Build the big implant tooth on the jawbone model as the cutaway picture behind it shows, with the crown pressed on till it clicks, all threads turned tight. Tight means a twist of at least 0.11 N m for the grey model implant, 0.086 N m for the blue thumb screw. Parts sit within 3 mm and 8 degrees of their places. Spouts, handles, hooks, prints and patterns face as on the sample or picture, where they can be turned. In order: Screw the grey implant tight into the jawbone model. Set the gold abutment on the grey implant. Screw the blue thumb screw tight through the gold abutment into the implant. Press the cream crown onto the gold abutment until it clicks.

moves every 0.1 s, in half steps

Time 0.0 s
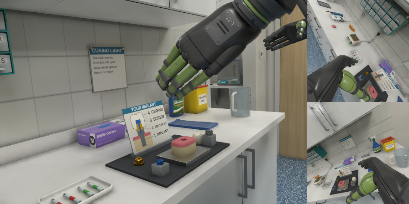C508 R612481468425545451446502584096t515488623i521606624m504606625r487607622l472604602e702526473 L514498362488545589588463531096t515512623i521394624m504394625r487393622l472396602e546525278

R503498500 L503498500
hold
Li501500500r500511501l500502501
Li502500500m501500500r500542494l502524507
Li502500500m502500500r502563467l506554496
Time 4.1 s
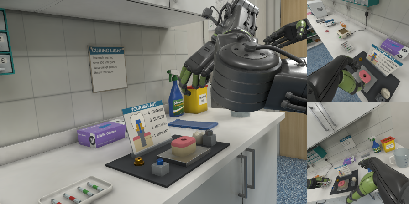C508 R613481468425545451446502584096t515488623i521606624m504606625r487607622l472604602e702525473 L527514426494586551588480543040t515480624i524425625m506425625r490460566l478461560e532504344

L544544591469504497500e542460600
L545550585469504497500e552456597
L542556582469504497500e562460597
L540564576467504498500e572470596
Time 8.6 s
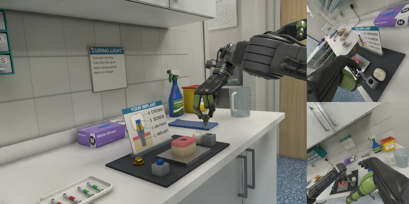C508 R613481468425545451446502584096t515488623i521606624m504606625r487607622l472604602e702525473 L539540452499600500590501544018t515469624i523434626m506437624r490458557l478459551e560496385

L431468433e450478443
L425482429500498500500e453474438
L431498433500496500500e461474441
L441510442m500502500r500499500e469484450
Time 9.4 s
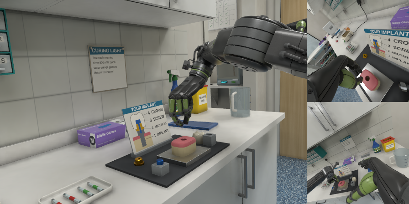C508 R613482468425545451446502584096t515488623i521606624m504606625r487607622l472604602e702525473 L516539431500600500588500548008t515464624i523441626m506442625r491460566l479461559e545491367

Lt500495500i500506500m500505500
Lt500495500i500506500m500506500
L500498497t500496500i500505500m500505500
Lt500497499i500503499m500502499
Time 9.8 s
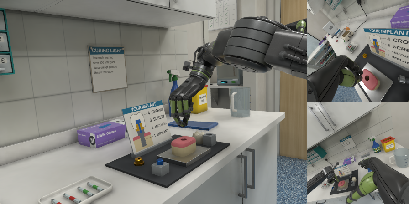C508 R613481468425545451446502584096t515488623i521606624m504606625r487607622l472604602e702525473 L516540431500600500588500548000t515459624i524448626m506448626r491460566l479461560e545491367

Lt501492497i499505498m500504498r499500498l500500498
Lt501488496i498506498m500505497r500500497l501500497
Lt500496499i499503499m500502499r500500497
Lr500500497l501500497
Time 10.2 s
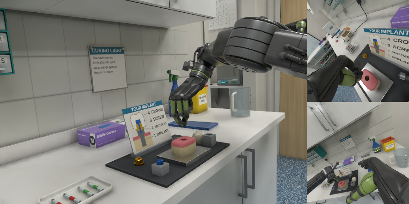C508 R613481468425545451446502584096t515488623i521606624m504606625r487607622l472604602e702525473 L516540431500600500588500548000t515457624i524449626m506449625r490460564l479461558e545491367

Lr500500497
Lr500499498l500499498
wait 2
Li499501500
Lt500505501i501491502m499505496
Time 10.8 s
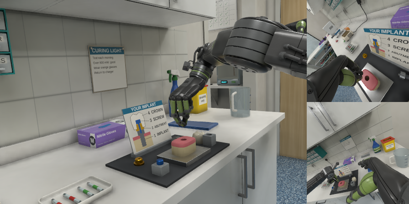C508 R613481468425545451446502584096t515488623i521606624m504606625r487607622l472604602e702525473 L516540431500600500588500548000t515458624i524449626m506449625r491459561l479460555e545491367

Lt499523504i500475504m498513481r499500501l500500501
Lt499534503i496457501m499512463r500500502l500500502
Lt500540500i494460498m500503457r500499503l500501504
Lt501534496i495474496m501496473r500499503l500501504
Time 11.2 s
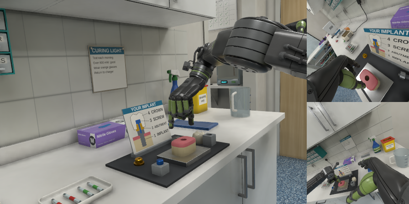C508 R613481468425545451446502584096t515488623i521606624m504606625r487607622l472604602e702525473 L516540431500600500588500548039t514489628i521409628m505462588r490459563l479460557e545491367

Lt501523496i495485496m501496489r500500502
Lt500512497i496493497m501498497r500500502
Lm501498497r500501501
Lr500501501
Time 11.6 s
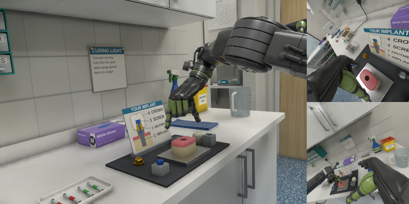C508 R613481468425545451446502584096t515488623i521606624m504606625r487607622l472604602e702525473 L516540431500600500588500548069t515511623i516398625m506457576r490459565l479461559e545491367

L500498500503502500500t500491501i500508500
L499498506506508501500t500489501i500511500
L500498513508514504500t500486501
L499498521512520505500t500488500i500511500
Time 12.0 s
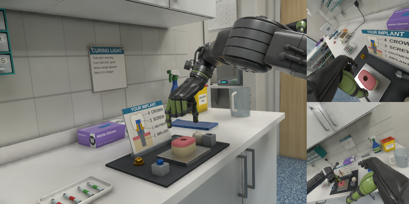C508 R613481468425545451446502584096t515488623i521606624m504606625r487607622l472604602e702525473 L516540433498600503590500543053t515501624i515409625m507456574r490460566l479461559e545491366

L498498525517524504500t500488500i500513500
L498498525518524506500t500487500i500513500
L498500525516524507500t500488500i500512500
L498504525518524506500t500490500i500505500
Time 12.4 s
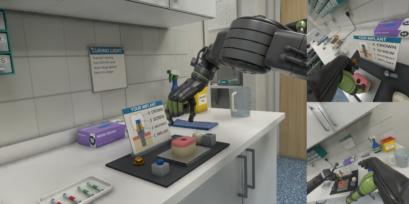C508 R613481468425545451446502584096t515488623i521606624m504606625r487607622l472604602e702525473 L515540440495599516597500525031t515486625i515424625m507456574r490460566l479461559e542492362

L498504525518524506500t500491500i500505500
L498504525517526504500t500500499i500504500
L498506525515526506500t500501500i500501500
L496508524516524507500t500498500i500503500e490508485
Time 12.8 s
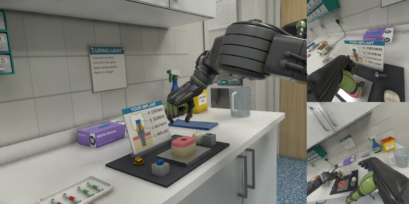C508 R613481468425545451446502584096t515488623i521606624m504606625r487607622l472604602e702525473 L515542447496596529600503506023t515481624i515429625m507456574r490460566l479461559e539494357

L496510524518524506500t501490499i501508498m500500498r500500498l500500498
L498510523518524506500t500499500i500501500m499500500r500500501l501500500
L498514523518524506500t499500500r500500501l500500501
L498516523517524504500t499502501i499496501m500500501l500500501
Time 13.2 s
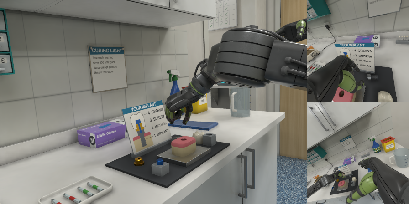C508 R613481468425545451446502584096t515488623i521606624m504606625r487607622l472604602e702525473 L514544453498591541599508488018t515477624i516431625m506456574r490460566l479461559e536498353

L495518519517524504500
L496520517518526506500
L497524513516526507500
L499526508516524507500
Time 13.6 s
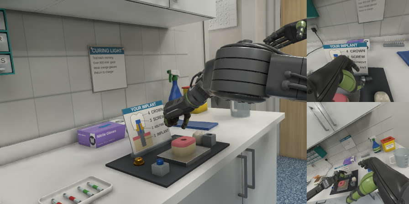C508 R613481468425545451446502584096t515488623i521606624m504606625r487607622l472604602e702525473 L513549458503586552594515471019t515477625i515430625m506456574r490460566l478461560e533504349

L499528506517522504500
L500528500514520504500e492524481
L502524499511516504500
L500514497
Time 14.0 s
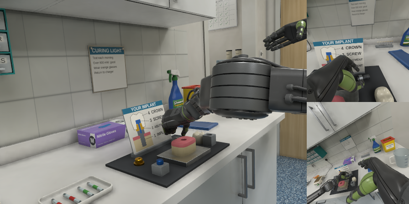C508 R613481468425545451446502584096t515488623i521606624m504606625r487607622l472604602e702525473 L513555459507581559589521460019t515477625i515430625m506456574r490460566l478461560e532510345

L500506500
L500500500
hold
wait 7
L502496499
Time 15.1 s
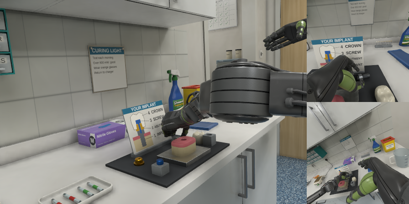C508 R613481468425545451446502584096t515488623i521606624m504606625r487607622l472604602e702525473 L513557459508580560588522458019t515477625i515430625m506456574r490460566l478461560e531511345

L503496500
hold
hold
L498504501
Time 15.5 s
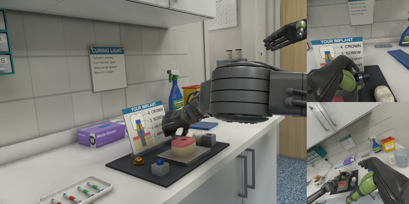C508 R613481468425545451446502584096t515488623i521606624m504606625r487607622l472604602e702525473 L513556459508580560588522458019t515477625i515430625m506456574r490460566l478461560e531511345

L495512504501500502500
L495522504
L496528501503500500500t500493500i500505500
L497520500
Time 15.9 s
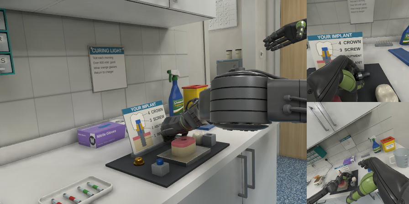C508 R613482468425545451446502584096t515488623i521606624m504606625r487607622l472604602e702525473 L512562460508579561588523459015t515474625i515432626m506456574r490460566l478461560e532514346

L499510498t500493500i500506500
Lt500494500i500506500
Lt500497499i500504499
Lt500493498i501508498m500500498r500500498l500500499
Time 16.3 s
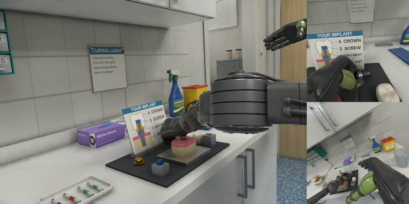C508 R613481468425545451446502584096t515488623i521606624m504606625r487607622l472604602e702525473 L512562460508579561588523459010t515471625i515435626m506456574r490460566l478461560e531515346

L502500499t501489496i502512496m500500497r500500497l501500497
Lt501488496m500500497
Lt501487496i502513496m500500497r500500497l501499497
Lm500500497r500500497l501499497
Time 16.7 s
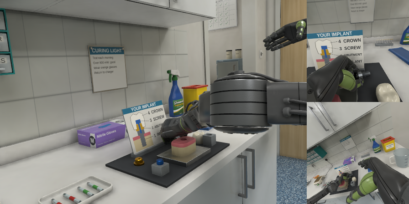C508 R613481468425545451446502584096t515488623i521606624m504606625r487607622l472604602e702525473 L512563461508579561588523459009t515470624i515435625m507456570r490460562l479461556e532515346

Lm500500497
Lm500500497r500500497l500500498
hold
L502496499m500500497r499500497l500500498
L502490499
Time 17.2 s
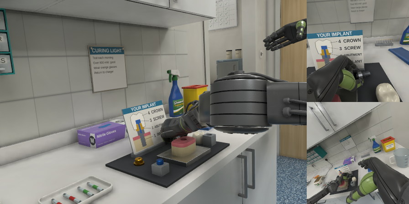C508 R613481468425545451446502584096t515488623i521606624m504606625r487607622l472604602e702525473 L512563461508579561588523459009t515470624i515435625m507456567r490460559l479460553e531515346

L502482499500502503500m500500497r500499498l500499498
L500468497497504505500
L500460497492506509500e504464505
L503456497487510516500m500499499r499499499l500499499e506454508
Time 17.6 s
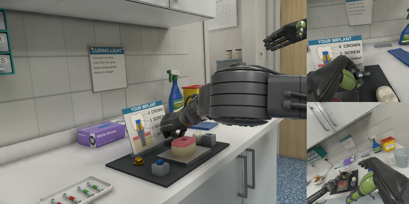C508 R612481468425545451446502584096t515488623i521606624m504606625r487607622l472604602e702525473 L511557460506581558586525456009t515470624i515435625m507456564r491459557l479459551e532511346

L506460498480514522500
L505462493478516526500
L505462491478518526500r500498499
L505466488476518525500
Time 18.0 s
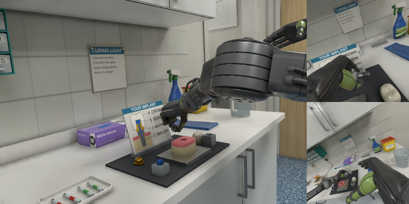C508 R613482468425545451446502584096t515488623i521606624m504606625r487607622l472604602e702525473 L512550459497590544575532442010t515470624i515435625m507455563r490458556l478458551e534501347

L507466484478518526500
L507468481478518526500e512460498
L508472478478516526500
L509474477478516526500
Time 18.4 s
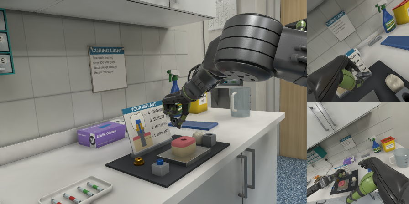C508 R613481468425545451446502584096t515488623i521606624m504606625r487607622l472604602e702525473 L513543455483594529560534427010t515470624i515435625m507455563r490457556l478458551e536493347

L509476474476518525500
L509478474476518525500
L510482471478516526500
L510484471478516526500e503488487
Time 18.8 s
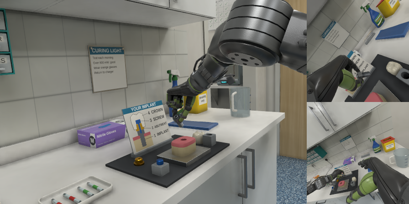C508 R613481468425545451446502584096t515488623i521606624m504606625r487607622l472604602e702525473 L514539449467593516543529415010t515470624i515435625m507455563r490457556l478458551e537487345

L508486470479518525500e500494487
L510488468479518525500
L512492467476516525500
L512494467476516525500e498498488
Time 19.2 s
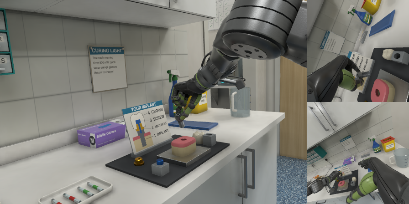C508 R613481468425545451446502584096t515488623i521606624m504606625r487607622l472604602e702525473 L515537442453588507528522407010t515470624i515435625m507455563r490457556l478458551e538484341

L512498467478518526500e494506487
L509502467478518526500
L510506468478516524500
L509514474481514521500e497504497
